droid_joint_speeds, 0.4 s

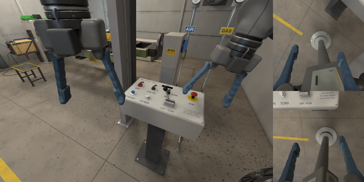R joints 15 101 25 126 -101 130 -142, 301 -370 1209, 11 14 -98, -62 -76 -18, 124. L joints 130 16 -82 99 -92 124 -156, 340 -12 1277, 0 0 -100, -39 -92 0, 124. Camera 102 -32 1445, 77 -30 -57, -37 -93 0

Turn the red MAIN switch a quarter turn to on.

[0.82, -0.28, -0.87, -0.09, -0.19, -0.01, 0.08, 0.00, 0.00, 0.00, 0.00, 0.00, 0.00, 0.00, 0.00, 0.00]
